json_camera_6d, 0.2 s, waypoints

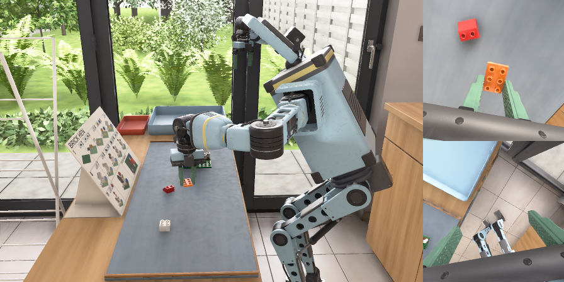R 164 -398 1941, 0 93 36, 70 -26 66, 110. L -85 143 1311, -1 93 36, 97 -8 23, 31. Base. Camera 1446, 0 -93 -36
{"right": {"position": [0.164, -0.398, 1.941], "rotation": [-0.712, -0.252, 0.656, 0.703, -0.260, 0.662], "gripper": 0.110}, "left": {"position": [-0.085, 0.143, 1.311], "rotation": [-0.244, -0.355, 0.903, 0.970, -0.083, 0.229], "gripper": 0.031}, "base": [0.000, 0.000, 0.000]}

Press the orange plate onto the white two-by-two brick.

{"right": {"position": [0.164, -0.398, 1.941], "rotation": [-0.712, -0.252, 0.656, 0.703, -0.260, 0.662], "gripper": 0.110}, "left": {"position": [-0.088, 0.109, 1.349], "rotation": [-0.461, -0.330, 0.824, 0.887, -0.170, 0.429], "gripper": 0.022}, "base": [0.000, 0.000, 0.000]}
